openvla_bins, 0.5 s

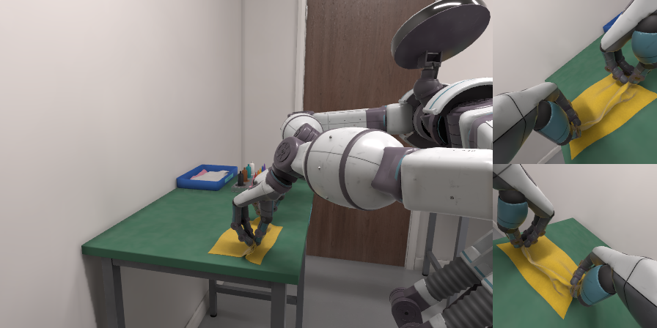R 71 151 1011, 1 98 21, -100 -1 7, 0, tips 23 59 150, 30 78 153, 6 61 152. L 17 190 846, -1 98 21, 91 9 -40, 0, tips 21 -47 154, 29 -65 154, 6 -62 153. Base. Camera 413, 0 -98 -21

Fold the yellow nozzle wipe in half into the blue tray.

127 122 128 127 128 127 95 126 91 135 128 149 132 128 152 131 128 125 127 128 128 128 99 126 170 136 129 95 133 127 99 131 128 128 128
